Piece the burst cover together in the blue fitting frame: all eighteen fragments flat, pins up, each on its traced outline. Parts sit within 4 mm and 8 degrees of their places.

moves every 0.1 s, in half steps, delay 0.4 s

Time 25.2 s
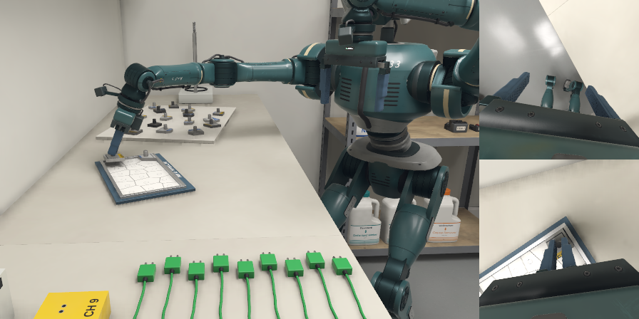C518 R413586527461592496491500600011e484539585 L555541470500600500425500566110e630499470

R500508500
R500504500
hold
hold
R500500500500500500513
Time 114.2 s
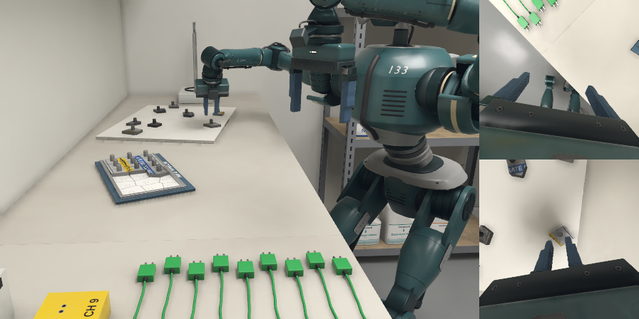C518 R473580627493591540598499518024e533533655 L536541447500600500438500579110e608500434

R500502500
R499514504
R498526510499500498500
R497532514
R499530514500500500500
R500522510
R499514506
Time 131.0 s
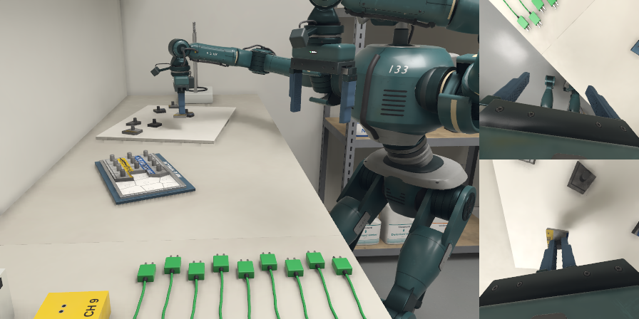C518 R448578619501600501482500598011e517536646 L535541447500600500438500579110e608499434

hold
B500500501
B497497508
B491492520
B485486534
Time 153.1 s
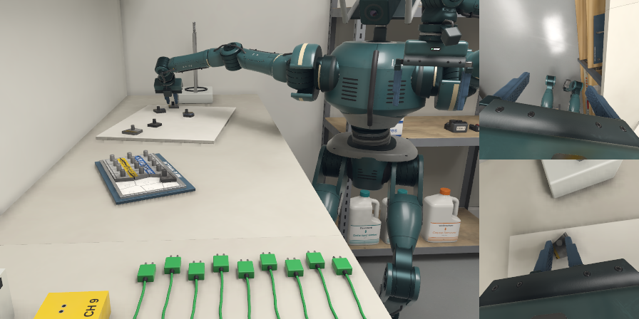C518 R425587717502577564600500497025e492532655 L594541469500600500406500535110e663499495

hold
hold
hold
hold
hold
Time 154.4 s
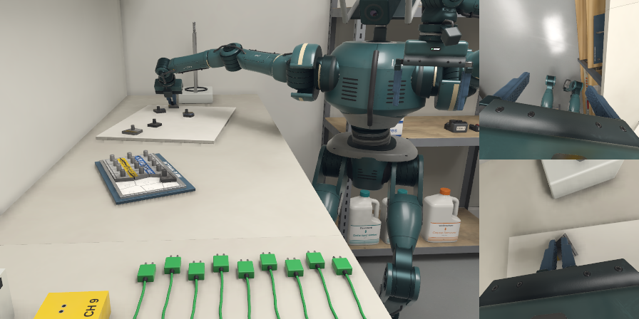C518 R425587717502576565600500497010e492533654 L594541469500600500406500535110e663499495

R497480435500472500500
R496482410498462500500
R495490387498452500500e557456527
R494498373498446500500e552464521
R495502363500442500500e543474517
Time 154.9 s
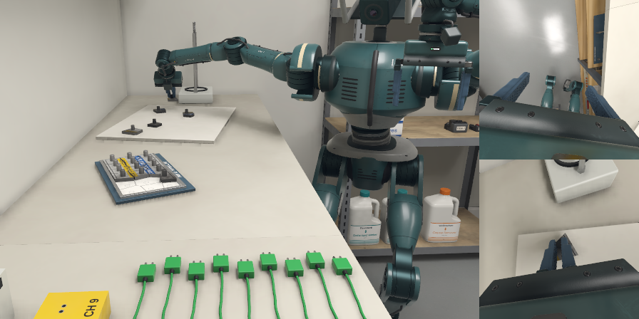C518 R424579713499576565600500502010e497526657 L594541469500600500406500535110e663499495

R495502363500442500500e532482512
R495502361498442500500e521490507
R495502361498442500500
R496502359498442500500
R498502359498442500500
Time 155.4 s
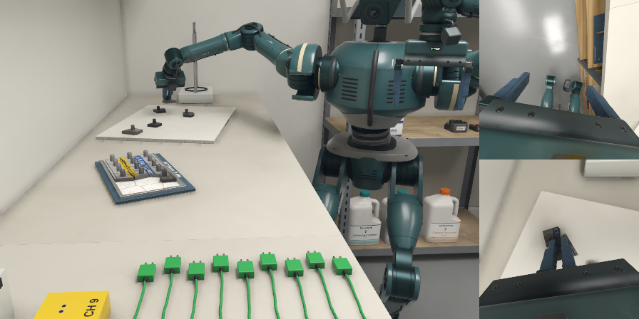C518 R423576683471576558589500546010e511515664 L594541469500600500406500535110e663499495

R498502359500442500500
R498500359500444500500e479510493
R500500358498442500500e475514492
R502500358498442500500e470514488
R502500358500444500500
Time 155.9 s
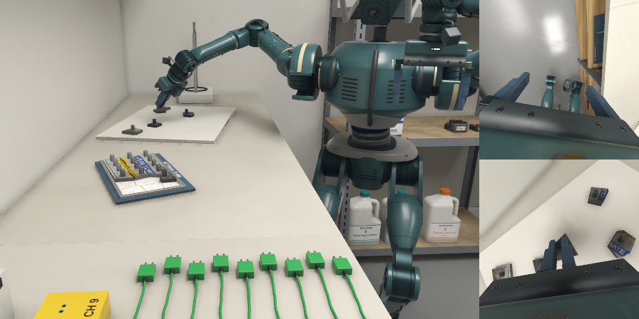C518 R423576645445576534552500585010e514512664 L594541469500600500406500535110e663499495

R503500356500442500500
R506500359498442500500
R506498361498444501500
R508500362500444502500
R508500360500442500500
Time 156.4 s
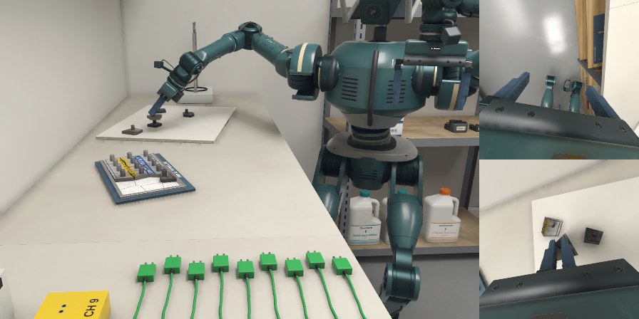C518 R423576610436577505507500600010e506515661 L594541469500600500406500535110e663499495

R508498362498444500500e441540448
R509498362498444500500e442550444
R511498363500444502500
R513500365500444502500
R512500367500442502500
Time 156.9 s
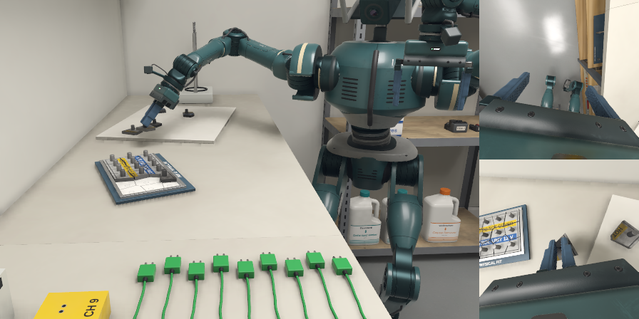C518 R425576568445577468449500586010e491521650 L594541469500600500406500535110e663499495

R512500367500442502500
R513500365500444500500
R512500367500444500500
R514508378500446502500
R512514394500454502500
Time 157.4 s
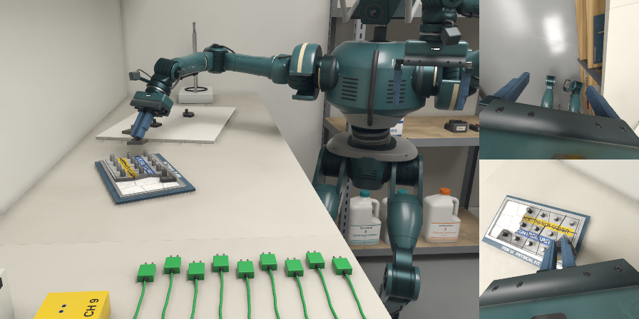C518 R428576531469576443412500548010e476535630 L594541469500600500406500535110e663499495

R511518416500464502500
R507518438500474502500
R503514462500482502500
R501512478500490502500
R500518492
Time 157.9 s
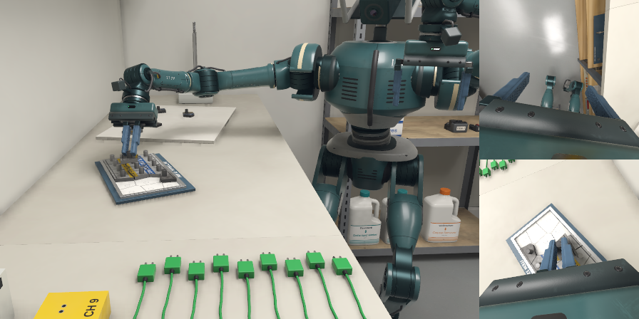C518 R432578497501576435400501500010e470549595 L594541469500600500406500535110e663499495

R499524498
R500518500
hold
R500500502500500500500
hold
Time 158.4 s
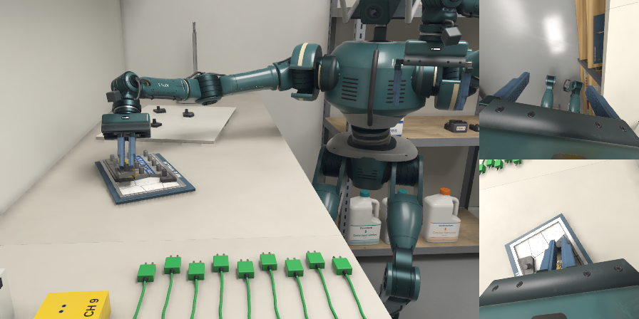C518 R433582487510576436401500485010e473551581 L594541469500600500406500535110e663499495

hold
R498504500
R498508500500498500500
R500510498
R500510500
R498510501
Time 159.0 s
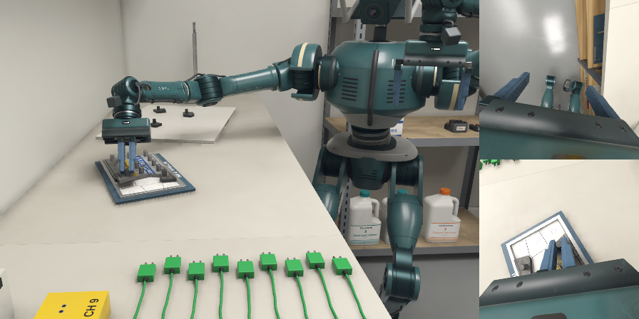C518 R433585487510576436401500485010e473552581 L594541469500600500406500535110e663499495

R496510501
R498508500
R500506500
hold
hold
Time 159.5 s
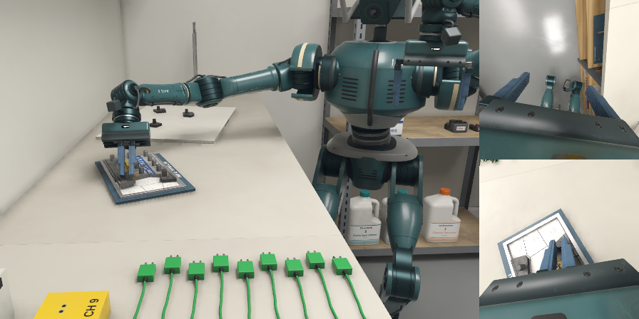C518 R432587487511576436401500484010e473553580 L594541469500600500406500535110e663499495

R500502502500500500514
hold
hold
hold
hold
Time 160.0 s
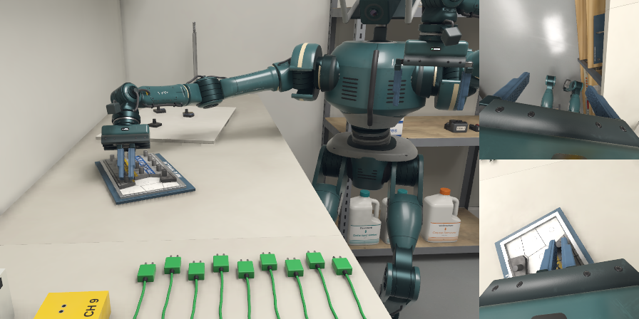C518 R432588487511576436401500484010e473553580 L594541469500600500406500535110e663499495

hold
R500490500
R500480500
R500470500
R500468502500502500500
R498470516502510499500
R498470534504520499500
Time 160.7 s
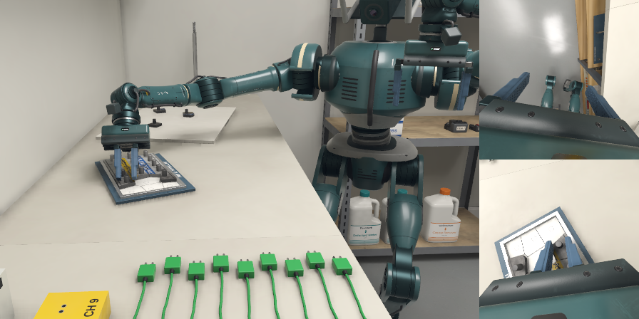C518 R432588487511576436401500484024e473553580 L594541469500600500406500535110e663499495

R497470561506534500500
R498474584506544500500
R496486606509556498500
R497496621511564497500
R495500627509566496500
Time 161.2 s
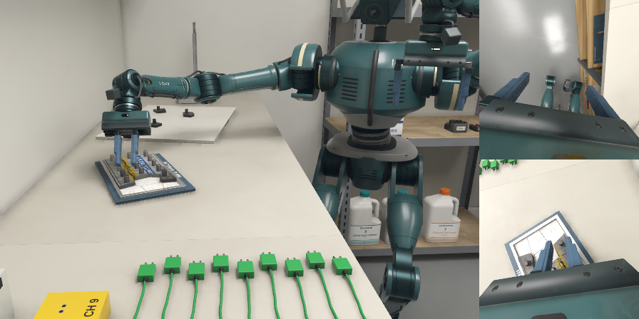C518 R432580490506577437400501492024e472550586 L594541469500600500406500535110e663499495

R495502627510566494500
R494502630510568492500
R494502632509570490500e529462575
R494502630507568489500e531468565
R496504631507568489500e534472562
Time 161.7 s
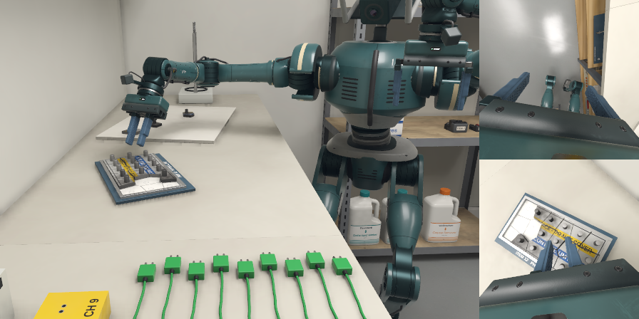C518 R431576516478582447407500538024e471542617 L594541469500600500406500535110e663499495

R496504633507568489500
R498502633505568489500
R500502632503568486500
R502500632501568488500e540476545
R503502630499568487500e541482543
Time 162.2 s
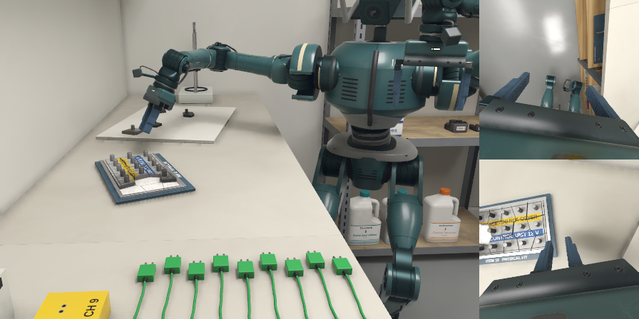C518 R429577555457588477454500589024e480531638 L594541469500600500406500535110e663499495

R505502631499568487500e542482539
R508500632499568489500e544482538
R511500630497566489500e545484536
R513500629494568490500e542486531
R516502628494568490500e542490529
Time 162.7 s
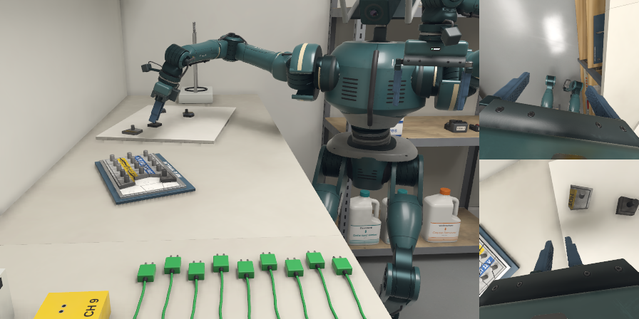C518 R429577591462592506516501599024e491524651 L594541469500600500406500535110e663499495

R520502627494566492500e539494526
R522500625491566494500e541496527
R525500624491566494500e539500524
R530502621491566496500
R532506613490562498500
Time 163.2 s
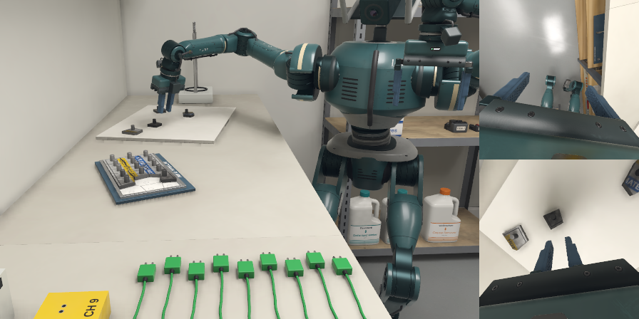C518 R432577627480596521572500569024e503520661 L594541469500600500406500535110e663499495

R531510598492554498500
R526512577494544499500
R519510554496532499500e516512510
R514508536498520500500
R507506520498512500500
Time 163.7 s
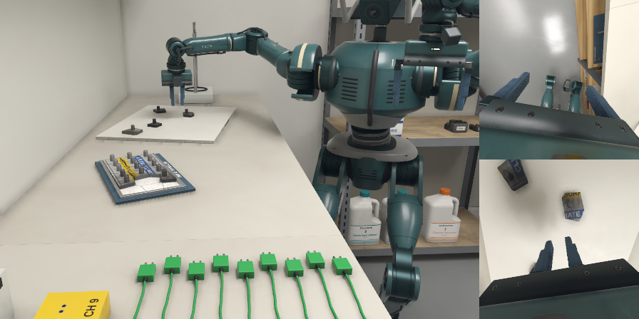C518 R440578660497598518599500515024e514520667 L594541469500600500406500535110e663499495

R502502509
hold
hold
hold
R500514500502500500500
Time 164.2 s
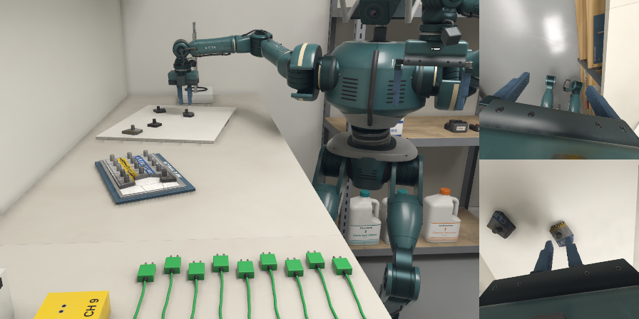C518 R445580674503599514599499487024e518522670 L594541469500600500406500535110e663499495

R501526502
R501532504
R499530504
R500524502
R501514502
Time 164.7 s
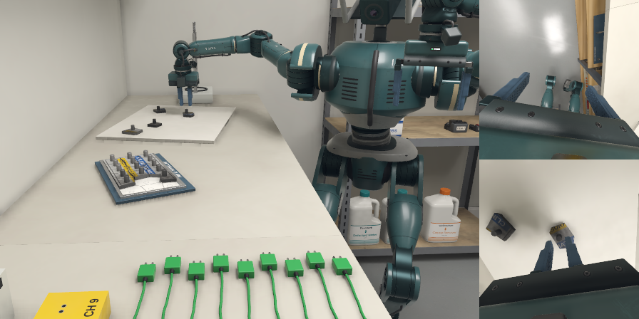C518 R445582674503599515599499486024e518522670 L594541469500600500406500535110e663499495

R501506502
hold
hold
R500500500500500500476
hold
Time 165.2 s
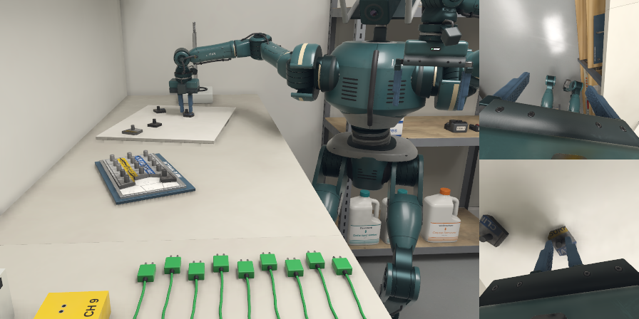C518 R445588675503599514599499486024e518525670 L594541469500600500406500535110e663499495

hold
hold
hold
hold
R500488500
R500476498
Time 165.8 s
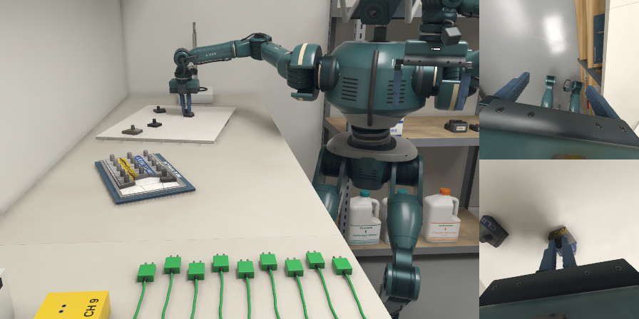C518 R445588675503599515599499486011e518525670 L594541469500600500406500535110e663499495

R500466500
R499464498
R496470483500494500500e499492498
R493478461500488500500e497496497
R488482433500480500500e489492493
R486484408500472500500e482490489
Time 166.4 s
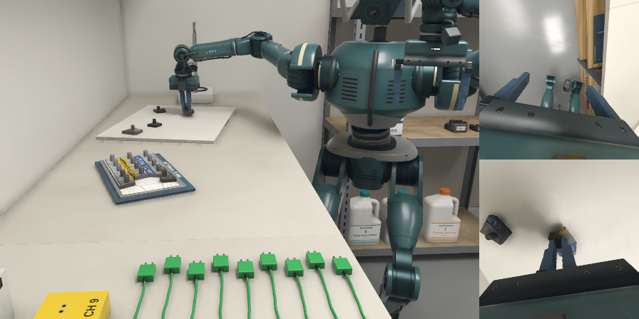C518 R445584675503599515599499486011e518523670 L594541469500600500406500535110e663499495

R485490385500464500500e473492485
R486496373498462500500e464498481
R486500365498460500500e456502477
R490500366498460500500e453504474
R493500364500458500500e445504466
